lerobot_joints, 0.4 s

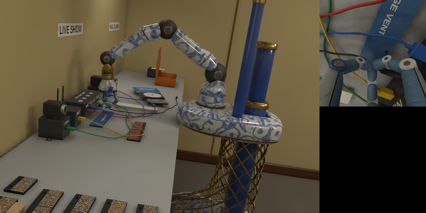R joints -13 49 -4 79 5 56 13, 585 103 34, -8 1 -100, 99 -10 -8, 0, tips 0 -5 133, 7 4 134, -7 3 133. Torso joints 526. Base. Camera 220 1637 508, 6 -96 -27, -99 -10 12
{"j1.pos": -12.9, "j2.pos": 49.3, "j3.pos": -3.8, "j4.pos": 79.5, "j5.pos": 4.9, "j6.pos": 55.8, "j7.pos": 13.0, "grip.pos": 0, "thumb_x.pos": 0.0, "thumb_y.pos": -5.4, "thumb_z.pos": 133.1, "index_x.pos": 7.0, "index_y.pos": 3.5, "index_z.pos": 133.8, "middle_x.pos": -6.8, "middle_y.pos": 2.7, "middle_z.pos": 133.1, "t1.pos": 526.1, "forward.pos": 0.0, "left.pos": 0.0, "turn_left.pos": 0.0}

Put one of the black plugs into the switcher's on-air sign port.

{"j1.pos": -12.5, "j2.pos": 51.1, "j3.pos": -3.8, "j4.pos": 75.7, "j5.pos": 4.8, "j6.pos": 57.7, "j7.pos": 12.8, "grip.pos": 6, "thumb_x.pos": 0.0, "thumb_y.pos": 7.9, "thumb_z.pos": 121.8, "index_x.pos": -12.2, "index_y.pos": -7.4, "index_z.pos": 115.4, "middle_x.pos": 13.4, "middle_y.pos": -7.1, "middle_z.pos": 115.7, "t1.pos": 526.1, "forward.pos": -0.2, "left.pos": -0.2, "turn_left.pos": 0.0}
